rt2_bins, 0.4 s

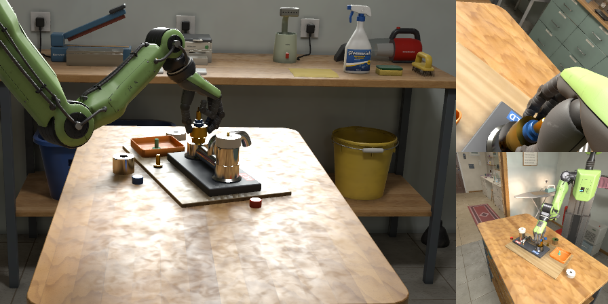R 598 -219 101, -4 2 -100, 97 -23 -4, 32, tips 15 23 124, 24 70 125, 6 70 125, -10 42 56. Base. Camera -503 -1512 547, 65 70 -28, 74 -67 4

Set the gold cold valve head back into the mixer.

0 128 129 126 128 128 130 211 128 128 128 128 128 128 128 128 128 128 128 128 128 128 128
